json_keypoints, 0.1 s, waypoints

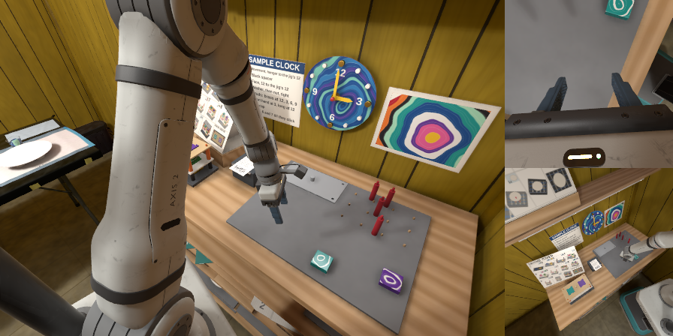R 453 129 119, 15 -21 -96, -81 -59 0, 67. Camera 114 -206 660, 46 63 -63, 79 -61 -4
{"arm": {"points": [434.9, 155.0, 234.5, 488.6, 154.8, 118.8, 418.3, 104.0, 118.8]}}

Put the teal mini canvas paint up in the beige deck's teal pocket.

{"arm": {"points": [448.0, 86.1, 215.9, 502.9, 73.0, 101.4, 425.1, 34.5, 101.4]}}
